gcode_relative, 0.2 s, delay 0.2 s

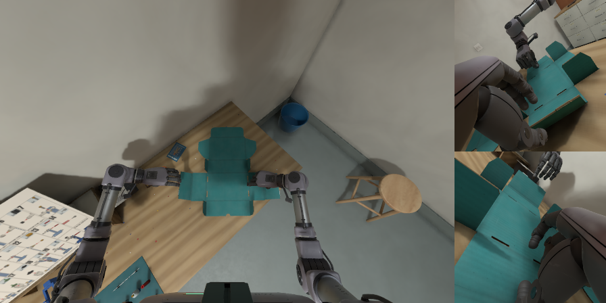R 357 -141 13, 6 35 -94, 13 93 35, 28, tips 15 17 108, 24 76 109, 5 44 74, -11 40 66, -27 37 60. L 347 251 96, 1 -40 -91, -1 91 -40, 36, tips 15 -21 125, 23 -72 125, 5 -72 125, -13 -72 122, -33 -73 109. Base. Head 0 69. Camera 216 0 851, 36 0 -93, 0 -100 0

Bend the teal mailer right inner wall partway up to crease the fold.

T1 G91 G1 X0.0 Y0.0 Z0.0 A0.0 B0.0 C0.0 S28.8
T2 G91 G1 X1.4 Y-11.1 Z1.7 A0.0 B0.0 C0.0 S35.9
